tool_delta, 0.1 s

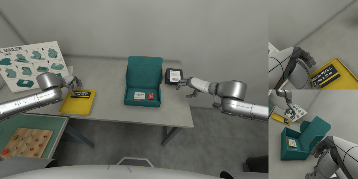R 287 554 393, -25 94 23, -69 -34 64, 54, tips 13 16 134, 25 86 135, 7 86 135, -11 86 132. L -384 622 461, 0 100 0, -5 0 -100, 61, tips 12 -13 134, 25 -89 136, 7 -89 135, -11 -43 71. Base. Head 3 53. Camera 708, 0 80 59, 100 0 0

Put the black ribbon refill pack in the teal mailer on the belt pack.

R500500500500500500499t500500500i500500500m500500500r500500500 L500501516500500500501t500500500i500500500m500501500r500500500 B500500500 E501500
